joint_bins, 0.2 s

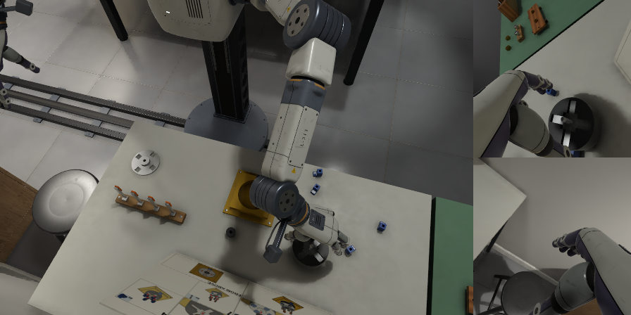R joints 96 58 -68 112 -107 91 -129, 541 -253 290, 0 0 -100, 100 0 0, 96, tips 15 -12 123, 21 106 124, 4 106 125, -13 107 122, -28 104 102. L joints -66 147 25 60 99 -71 113, 639 514 91, 0 0 -100, 7 -100 0, 96, tips 15 12 123, 23 -106 124, 6 -106 125, -10 -40 66, -21 -39 59. Torso joints 626. Camera 850 448 834, -44 -21 -87, -32 94 -7

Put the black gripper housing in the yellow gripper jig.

128 128 128 128 128 128 128 255 128 128 128 128 128 128 128 128 128 128 128 128 128 128 128 128 128 128 129 128 129 129 255 128 128 128 128 128 128 128 128 128 128 128 128 128 128 128 128
